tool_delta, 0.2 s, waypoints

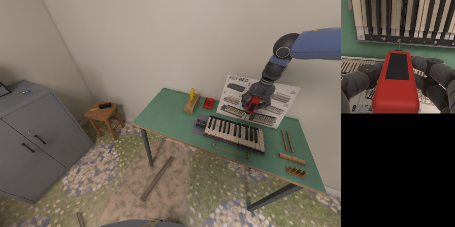R 490 503 593, 9 99 15, -91 2 40, 36, tips 0 -30 176, 15 28 177, -15 28 177. Base. Camera 704, -1 69 73, 100 1 0

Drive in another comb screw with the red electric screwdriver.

R500500499500500500485t500527490i500478492m500478492
